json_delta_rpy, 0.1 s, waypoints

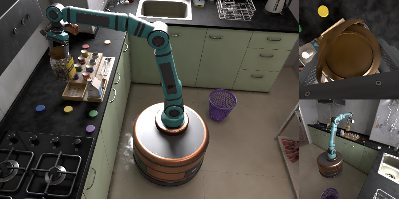R -72 691 1115, -25 9 -97, 31 95 0, 98. Base. Camera -1121 21 1953, 68 9 -73, 15 -99 2

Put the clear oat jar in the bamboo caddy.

{"arm": {"position": {"x": -28.0, "y": -50.3, "z": -59.2}, "rotation": {"roll": -0.2, "pitch": -0.1, "yaw": 3.7}, "grip": 0.80}, "base": {"forward": -0.3, "left": 0.2, "turn_left": -0.1}}
